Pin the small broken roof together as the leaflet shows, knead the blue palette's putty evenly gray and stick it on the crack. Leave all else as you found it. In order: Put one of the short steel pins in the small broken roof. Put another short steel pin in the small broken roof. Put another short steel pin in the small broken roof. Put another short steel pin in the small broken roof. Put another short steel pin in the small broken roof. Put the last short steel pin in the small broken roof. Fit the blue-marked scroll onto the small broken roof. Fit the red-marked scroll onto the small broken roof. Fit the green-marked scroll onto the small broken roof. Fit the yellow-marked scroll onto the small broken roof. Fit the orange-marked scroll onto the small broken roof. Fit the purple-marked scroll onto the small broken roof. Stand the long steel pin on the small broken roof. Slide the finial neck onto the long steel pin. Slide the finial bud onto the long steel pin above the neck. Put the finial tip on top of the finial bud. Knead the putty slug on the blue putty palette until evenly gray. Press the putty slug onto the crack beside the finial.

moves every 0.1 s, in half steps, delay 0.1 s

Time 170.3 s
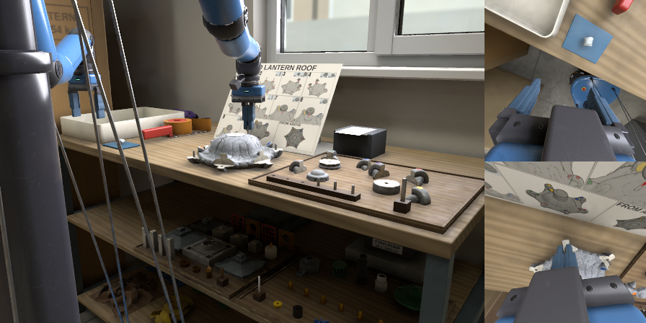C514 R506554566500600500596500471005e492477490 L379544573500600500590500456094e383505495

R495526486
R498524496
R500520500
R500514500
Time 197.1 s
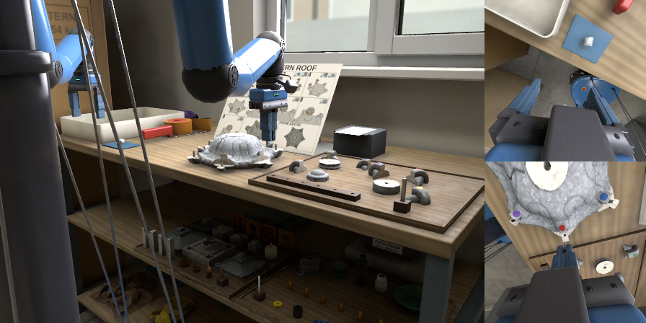C514 R518552511500600499572500569005e487506438 L379544573500600500590500456094e383505495

hold
hold
hold
R500512500
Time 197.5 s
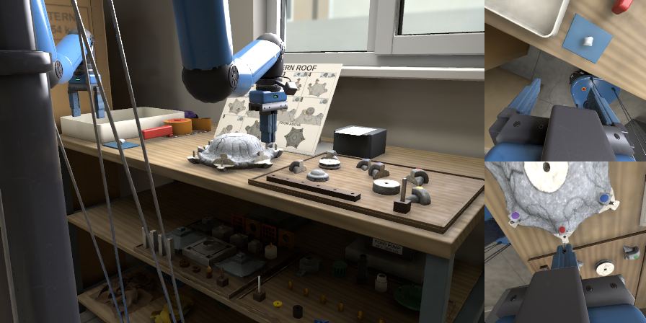C514 R518553511500600500572500569005e487506438 L379544572500600500590500456094e383505495

R500524500
R498528498
R498526498
R500522500
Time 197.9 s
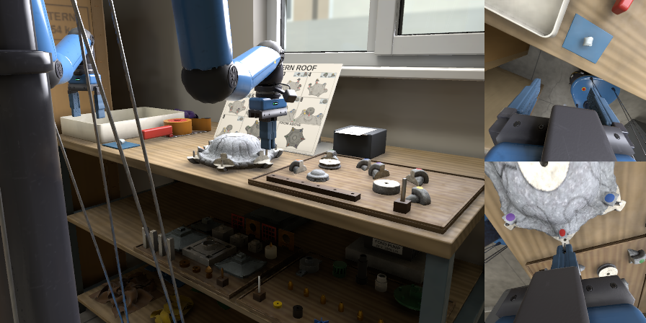C514 R518558511500600500572500569005e487507438 L379544572500600500590500456094e383505495

R500518500
R500516500
R500512500
R500506500
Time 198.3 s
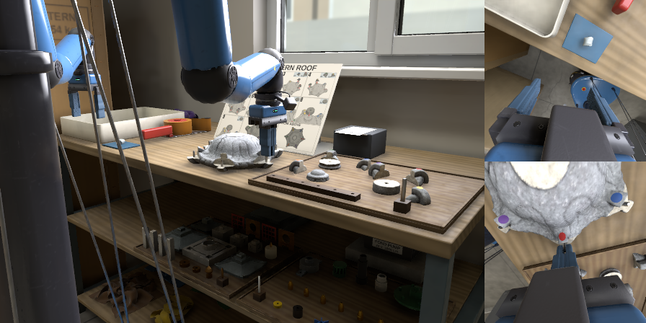C514 R518562511500600500572500569005e487507437 L379544573500600500590500456094e383505495

R500502500
hold
hold
R500508500
R500514500500500500515
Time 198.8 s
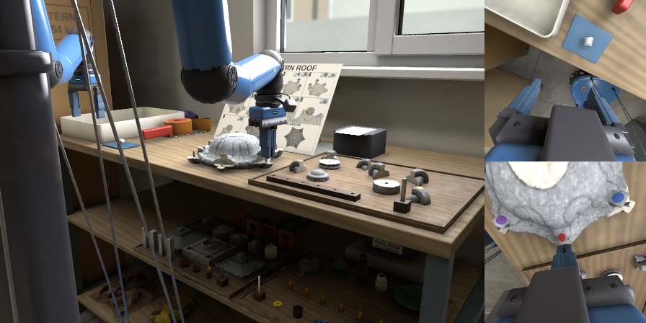C514 R518563511500600500572500569005e487507437 L379544572500600500590500456094e383505495

R500510500
hold
hold
R500498500
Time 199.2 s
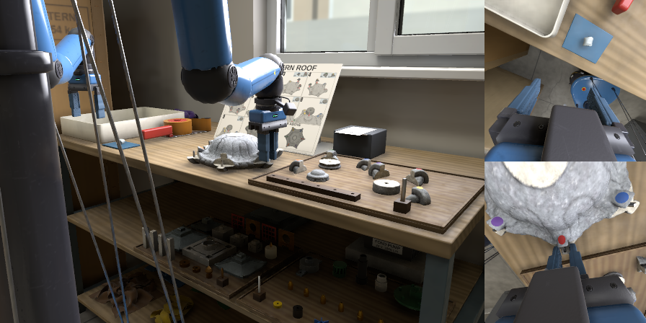C514 R518565511500600500572500569020e487507437 L379544572500600500590500456094e383505495

R500484500
R500468500
R500454500
R504446498500500500503
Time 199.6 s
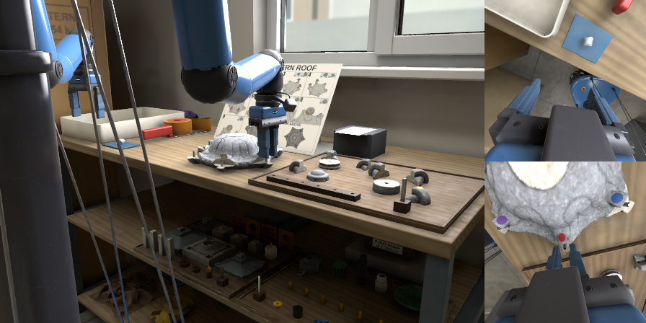C514 R518561511500600500572500569020e487507438 L379544573500600500590500456094e383505495

R526456496
R553474495500498500508
R579490493500496500500
R595500490500496500513
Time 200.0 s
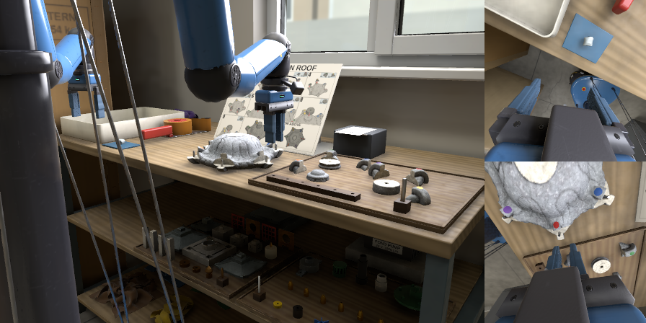C514 R524552511500600500572499570020e489506439 L379544572500600500590500456094e383505495

R601504491500496500500
R599504491500496500505
R599502491
R599502491498496498505
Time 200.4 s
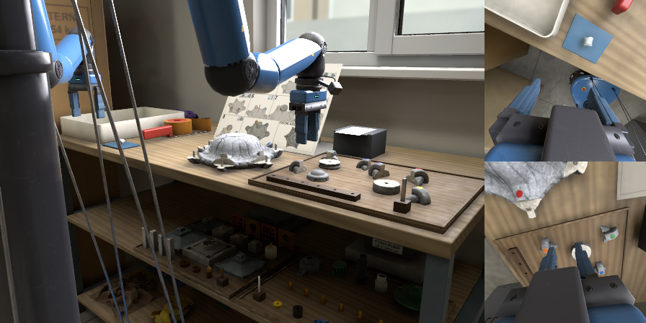C514 R545553509499600500569500572038e498504445 L379544573500600500590500456094e383505495

R599504491
R597504490500496500503
R587504492
R569508494500496498500
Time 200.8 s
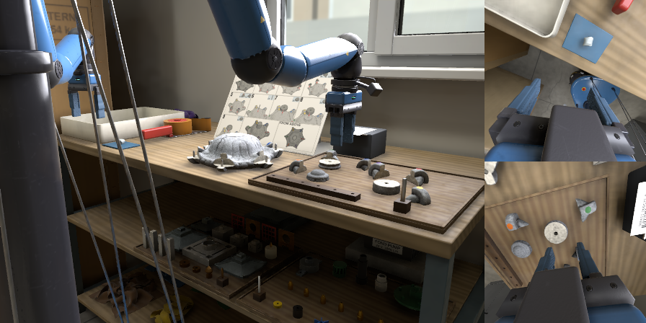C514 R567554506499600500567501574046e510498451 L379544573500600500590500456094e383505495

R541516496
R516520497
R502514500
hold
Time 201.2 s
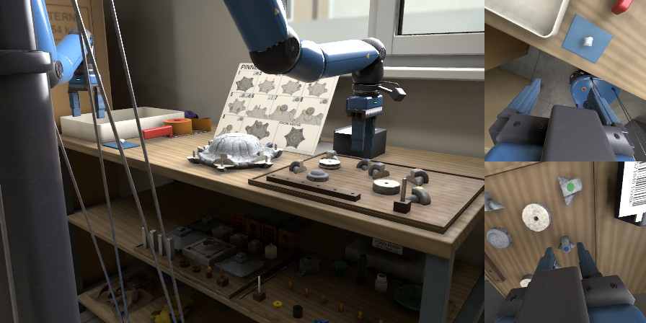C514 R578557505500600500566501575046e517495454 L379544572500600500590500456094e383505495

hold
R500500500
hold
hold
hold
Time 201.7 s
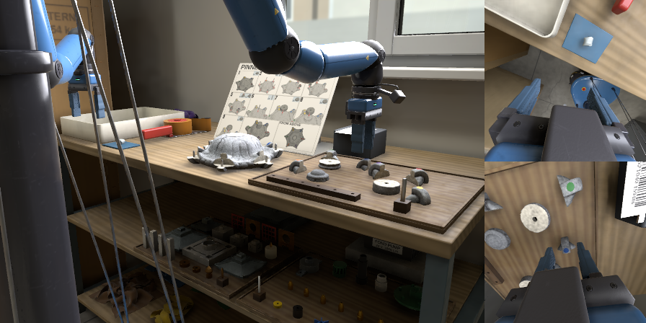C514 R578558505500600500566500575046e517495454 L379544572500600500590500456094e383505495

R502512496500500500495
R507524493
R507528493
R502526496
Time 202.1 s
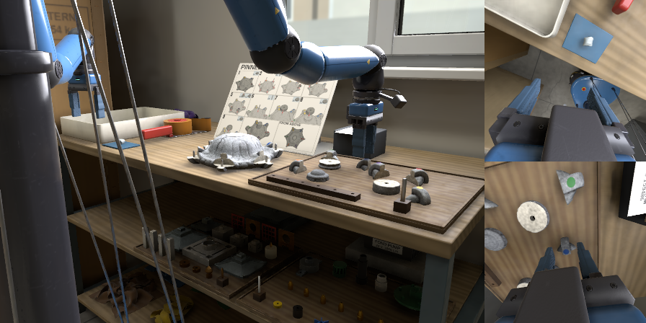C514 R579562504500600500566500575045e518494454 L379544572500600500590500456094e383505495

R500514498
R500502500500500500495
hold
R500500500500500500495
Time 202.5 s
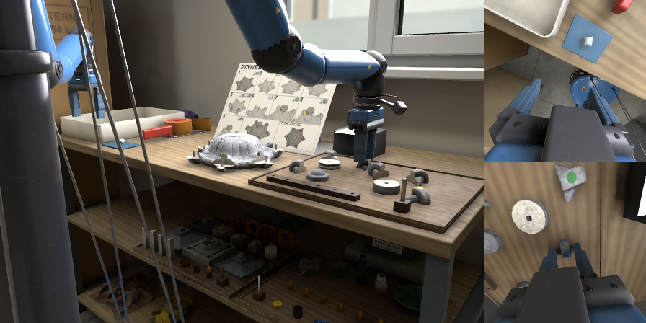C514 R579564504500600500566500575036e518494454 L379544572500600500590500456094e383505495

hold
R500500500500500500495
hold
R500498500500500500495
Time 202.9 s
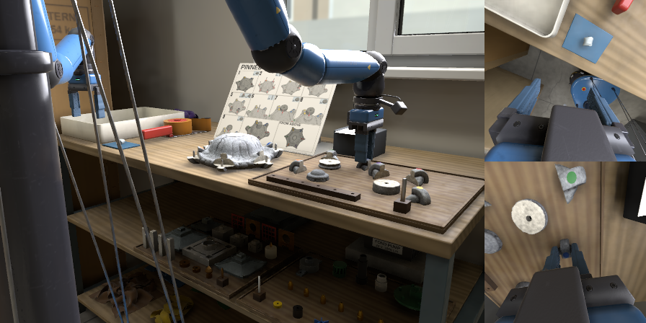C514 R579564504500600500566500575026e518494454 L379544572500600500590500456094e383505495

hold
R500502498500500500495
hold
R500502498500500500495
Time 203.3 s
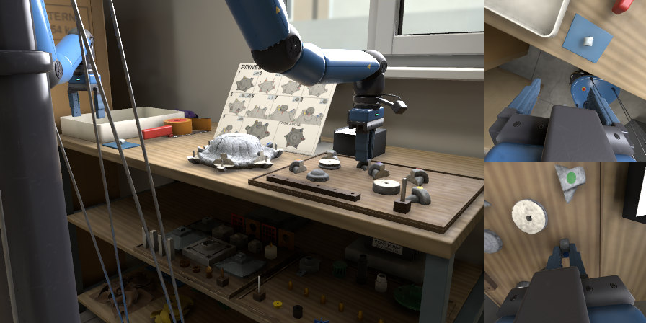C514 R579564504500600500566500575018e518494454 L379544572500600500590500456094e383505495

hold
R498502498500500500495
hold
hold
R500502500
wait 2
R500486500500500500490
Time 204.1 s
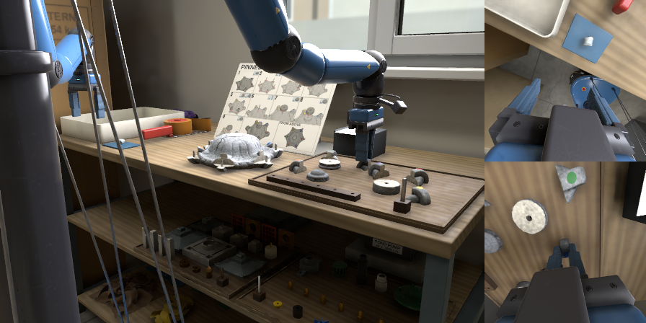C514 R579564504500600500566500575018e518494454 L379544572500600500590500456094e383505495

R498470502500504500500
R487464511500518500500
R474466520500534500500
R463476531500550500500
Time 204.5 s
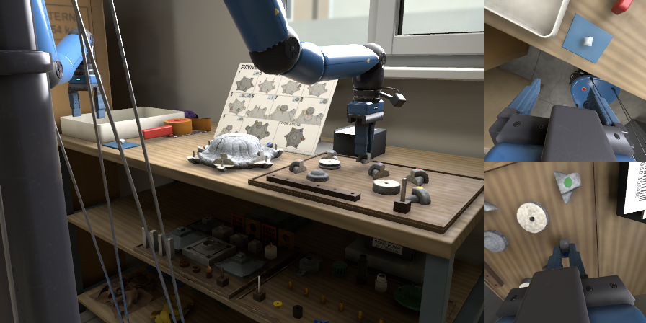C514 R578559505500600500571500571018e517495453 L379544572500600500590500456094e383505495

R455486536500560502500
R452492538500562502500
R454494538500562500500
R454492538500562500500
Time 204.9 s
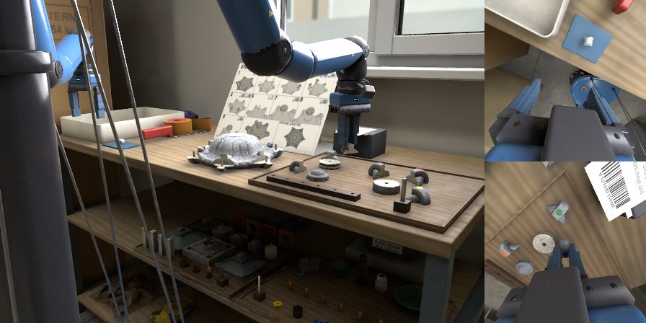C514 R568555513500600500594500535018e513496456 L379544573500600500590500456094e383505495

R454492538502564500500
R454492538502564500500
R452492538500564500500
R454492540500564500500
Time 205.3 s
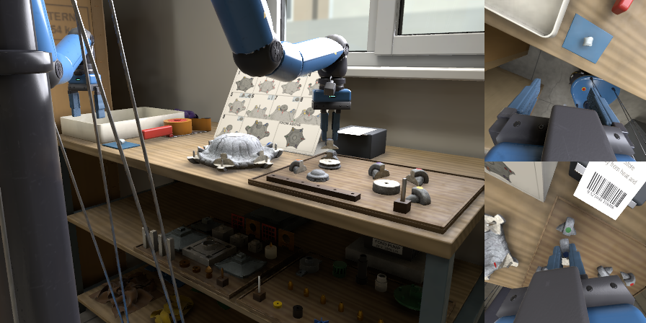C514 R558553521500600500599500487018e509496458 L379544572500600500590500456094e383505495

R454492540500562500500
R454494538500562502500
R455494536502564502500
R453492536502564500500
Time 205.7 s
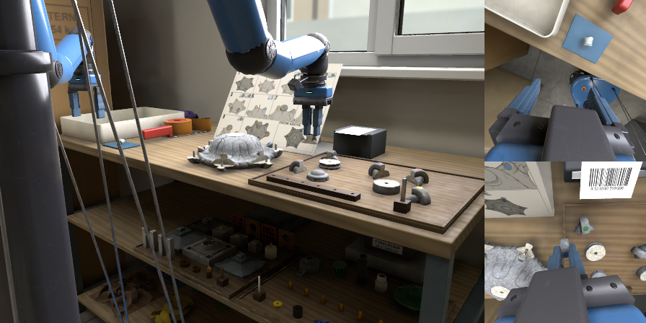C514 R548552530500600499582500442018e506495463 L379544573500600500590500456094e383505495

R452492538500562500500
R454492538500562500500
R459494537500558500500
R470502525500542500500
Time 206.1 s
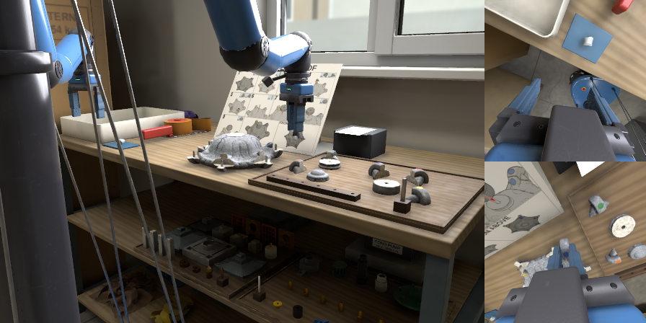C514 R538550539500600500545500411018e502494467 L379544572500600500590500456094e383505495

R483510515502526500500
R492508505502512500500
R498502500500504500500
hold
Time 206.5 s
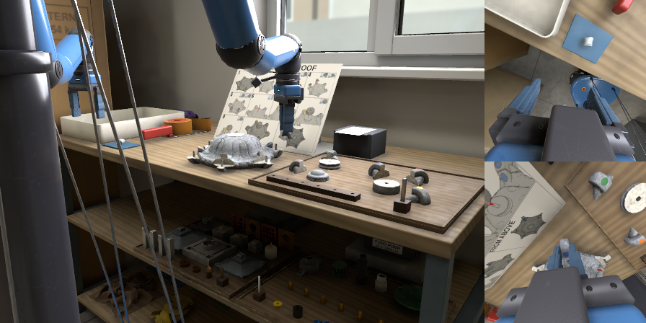C514 R533552543500600500524500403018e501493469 L379544573500600500590500456094e383505495

R500498500
hold
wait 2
R488504495
R477510492
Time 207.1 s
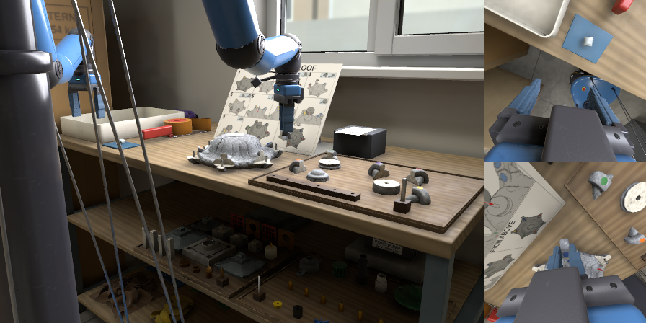C514 R533552543500600500524500403018e501493469 L379544573500600500590500456094e383505495

R473512492
R473510492
R482506494
R492504497
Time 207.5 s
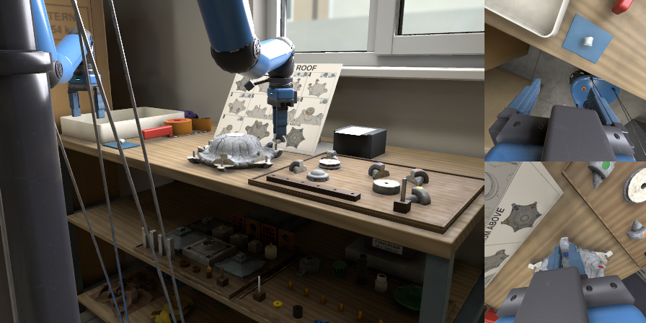C514 R527554541501600500524500403018e498495467 L379544572500600500590500456094e383505495

R496506500
R498510500
R500514500
R500516500
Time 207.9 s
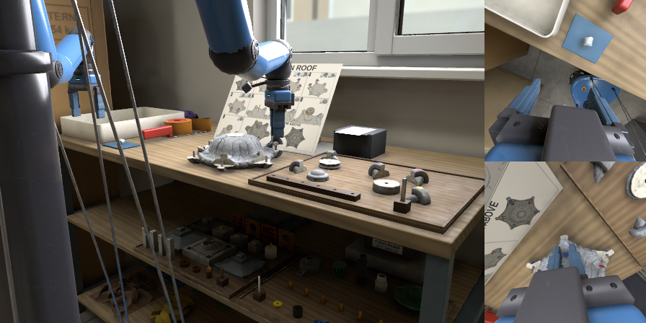C514 R526556541500600500524500403018e497495466 L379544573500600500590500456094e383505495

R500516498
R500514498
R500508500
hold
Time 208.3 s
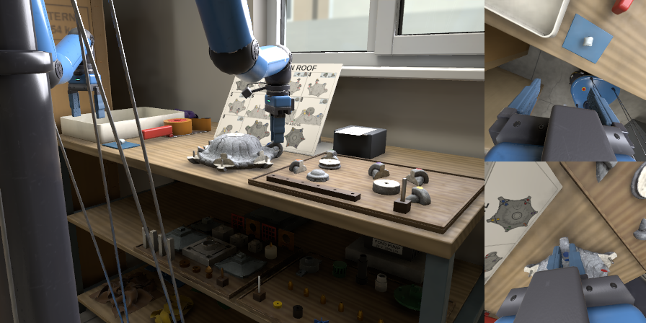C514 R526559541500600500524500403018e497495466 L379544573500600500590500456094e383505495

hold
hold
hold
R500498500500500500513
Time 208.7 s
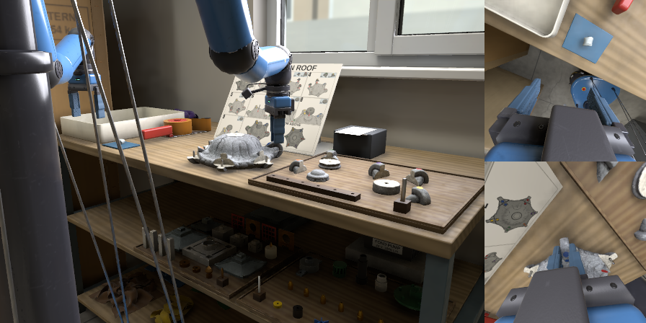C514 R526559541500600500524500403017e497495466 L379544572500600500590500456094e383505495

hold
hold
hold
hold
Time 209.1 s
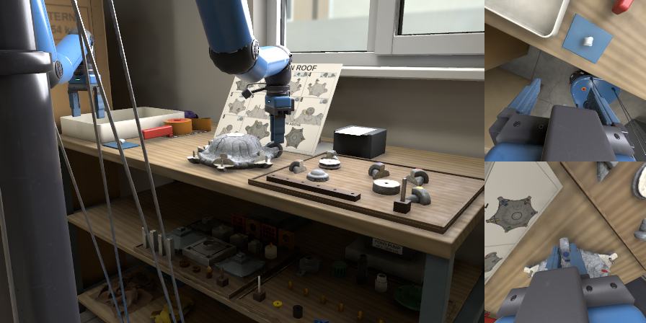C514 R526559541500600500524500403030e497495466 L379544573500600500590500456094e383505495

hold
R500498498
R502486496
R511474491
R535476471
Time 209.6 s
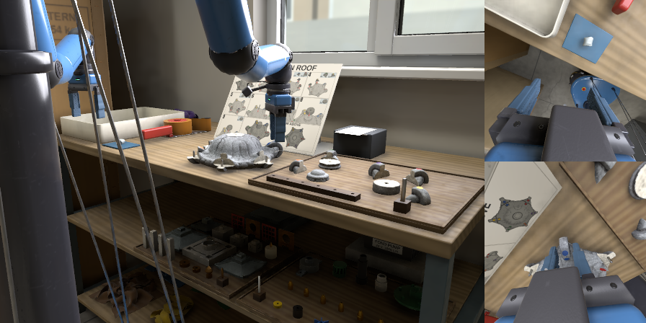C514 R527557540500600500524500403030e497495466 L379544573500600500590500456094e383505495

R559486449500502500503
R572494436
R578496431500502500505
R580496431
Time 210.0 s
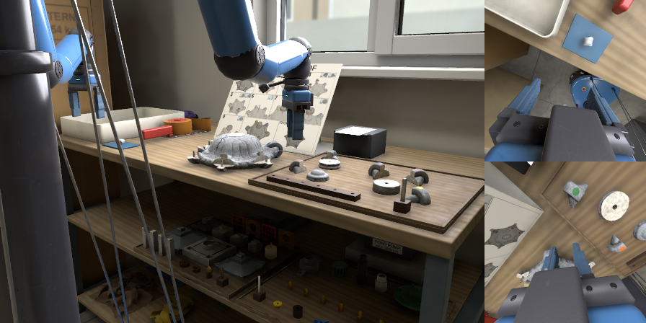C514 R540554529500600500523500403034e500498460 L379544572500600500590500456094e383505495

R578498433
R578498433500502500500
R578496431500502500504
R578496431498502500500
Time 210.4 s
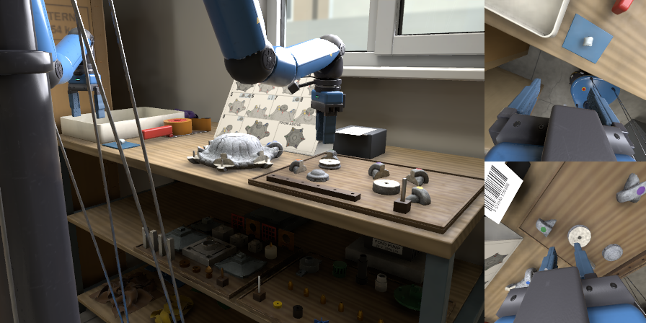C514 R558554513500600501521501402039e505499453 L379544573500600500590500456094e383505495

R578496431
R578496431
R578498431500502500503
R580496433
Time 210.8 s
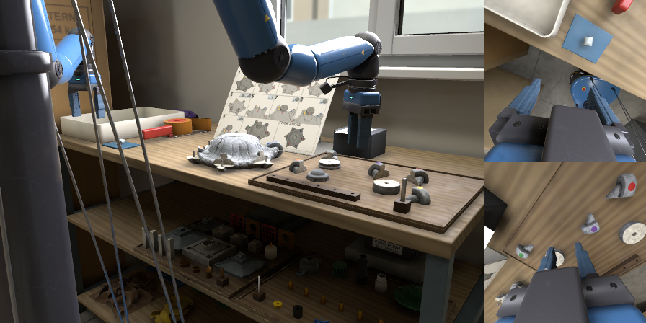C514 R575553498499600500521500402043e512499449 L379544572500600500590500456094e383505495

R580496433500502498500
R578496433
R576496432498502500504
R570498440
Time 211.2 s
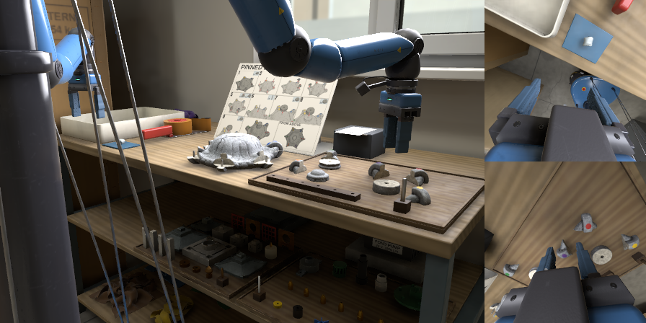C514 R593552482500600500519501402046e521496445 L379544572500600500590500456094e383505495

R557504451
R535514469500502498500
R515520487
R502512496
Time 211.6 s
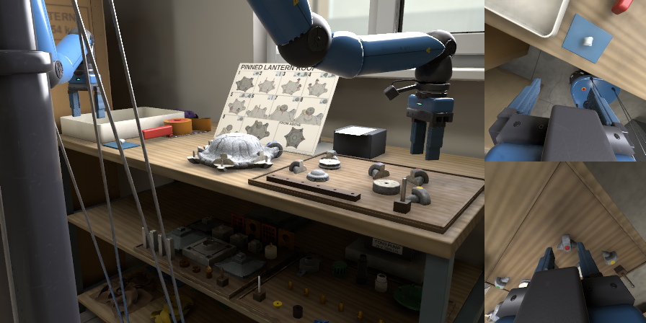C514 R603555473500600500518500402046e529491443 L379544572500600500590500456094e383505495

R500502500
hold
hold
hold
R494514499500502500495
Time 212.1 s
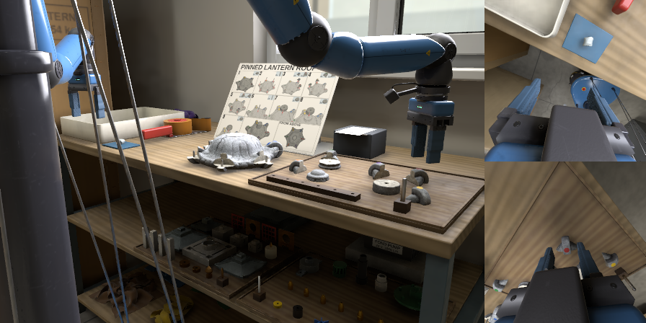C514 R604556473500600500518500402046e530491443 L379544573500600500590500456094e383505495

R490526497500506500500
R492528497
R496524500500502500500
R498516500500502500495
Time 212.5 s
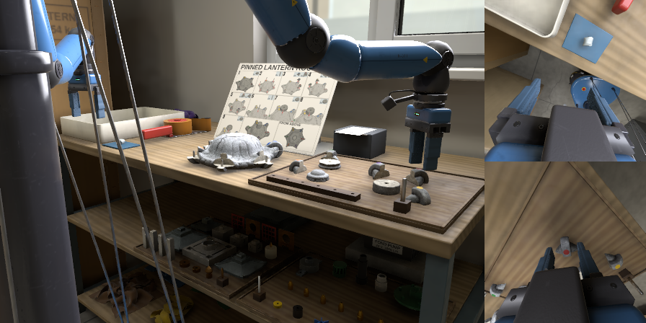C514 R602560473500600500515500401043e529492442 L379544572500600500590500456094e383505495

hold
R500500500500500500495
hold
R498498500500500500495
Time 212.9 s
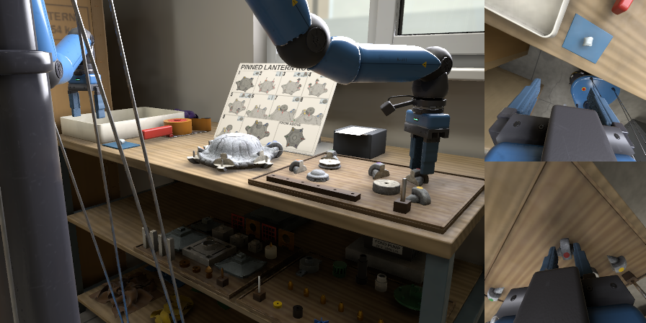C514 R602562473500600500514500401033e529492443 L379544572500600500590500456094e383505495

hold
R500500500500500500495
hold
R500500500500500500495
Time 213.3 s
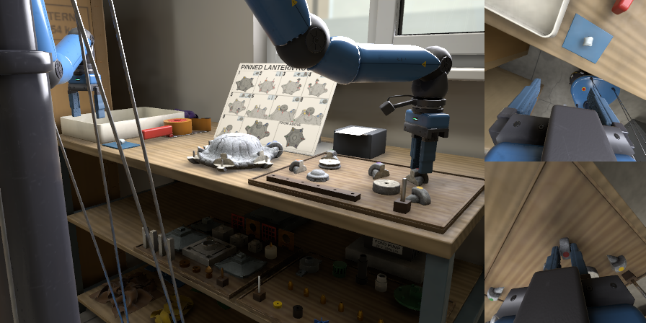C514 R602562473500600500514500401023e529492443 L379544572500600500590500456094e383505495

hold
R498504498500500500495
hold
R500502500500500500495
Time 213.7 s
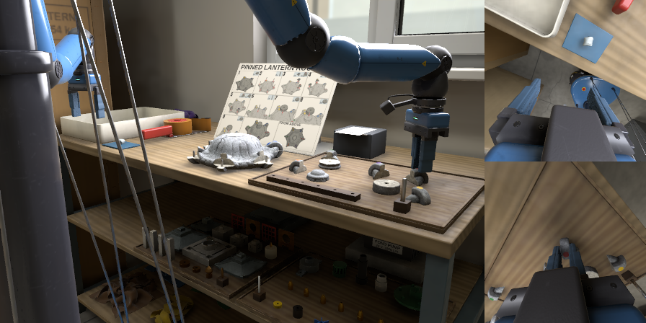C514 R602562473500600500514500401018e529492443 L379544572500600500590500456094e383505495

hold
R500502500500500500504
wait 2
R500486500500500500490
R496470500
R483456507500506500500
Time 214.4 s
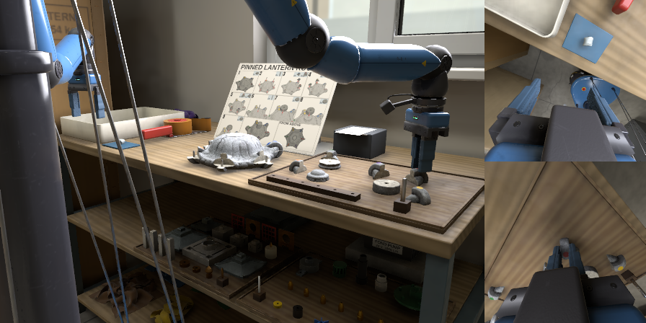C514 R602561473500600500514500401018e529492442 L379544572500600500590500456094e383505495

R465452515500512500500
R437464527500520500500
R415480535500530502500
R404490538500532502500
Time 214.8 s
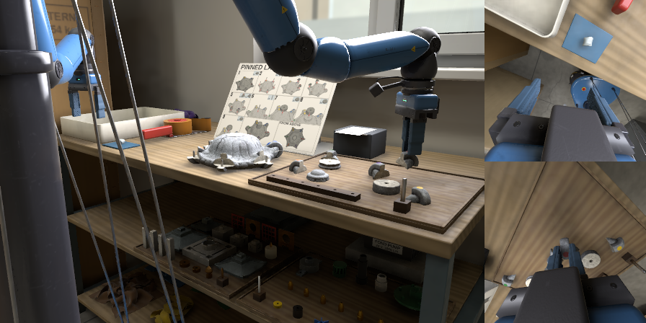C514 R594552476501600500505500400018e521496442 L379544572500600500590500456094e383505495

R404494540500532500500
R402496540500534500500
R404496540500534502500
R404496540502532502500
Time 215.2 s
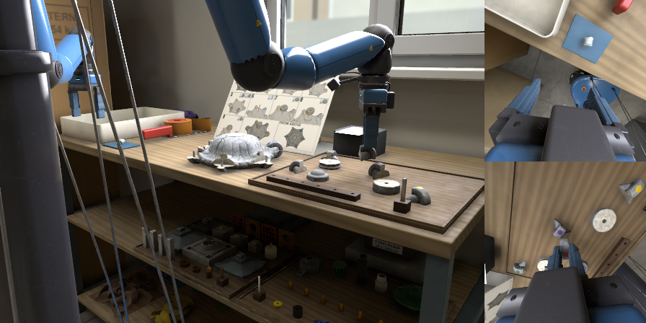C514 R573550485501600500480500402018e507502441 L379544573500600500590500456094e383505495

R404496540502532502500
R404496540500534502500
R404494542500534500500
R404494542500532500500
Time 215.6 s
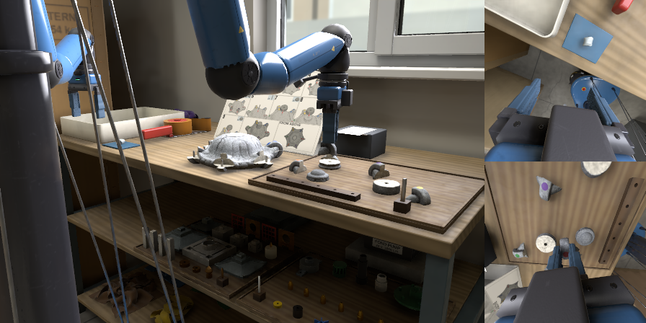C514 R551549494500600500456500410018e496505438 L379544572500600500590500456094e383505495

R406496540500532502500
R412496536502532502500
R421498533502528500500
R444504523500518500500
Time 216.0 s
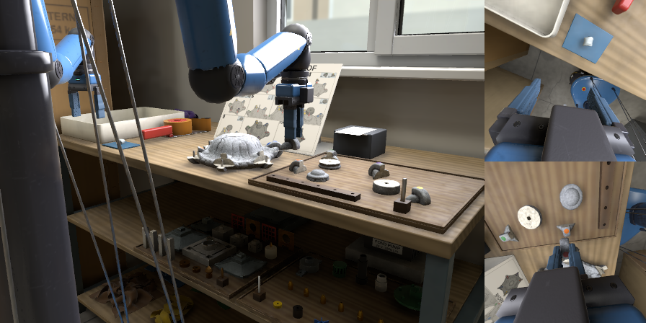C514 R531548503500600500435500424018e489507437 L379544573500600500590500456094e383505495

R469512513500510502500
R488510505
hold
hold
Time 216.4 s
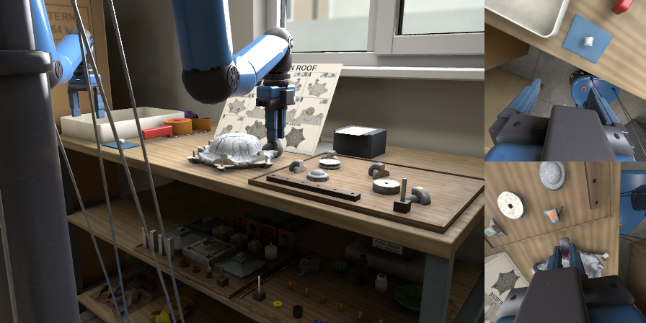C514 R522550506500600500428500431018e487507436 L379544573500600500590500456094e383505495

hold
hold
R491506511
R482512521
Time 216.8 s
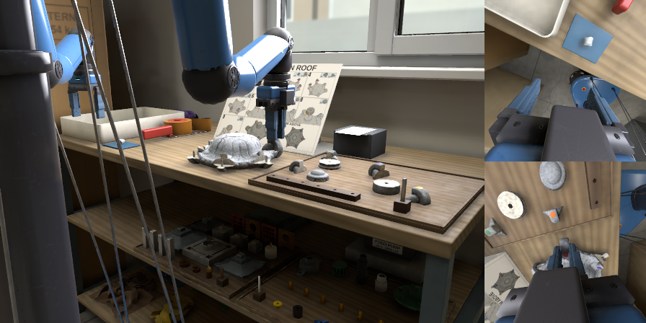C514 R522550507500600500428500431018e487507436 L379544572500600500590500456094e383505495

R480516520
R482518519
R489514511
R493506505
